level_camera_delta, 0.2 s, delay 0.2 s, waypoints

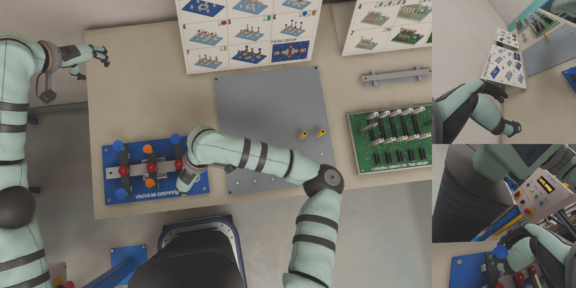R -78 918 44, 0 100 0, -65 0 -76, 21, tips 13 22 104, 21 56 105, 4 56 105. L -300 746 311, 0 100 0, -79 0 -62, 50, tips 13 -8 105, 20 -71 106, 5 -71 106. Base. Camera 1042, 0 99 17, 100 0 0

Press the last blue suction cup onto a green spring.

R471510492500491501485t503528489i497485495m500486494 L501500500500500500500t500500500i500499500m500499500 B500500500
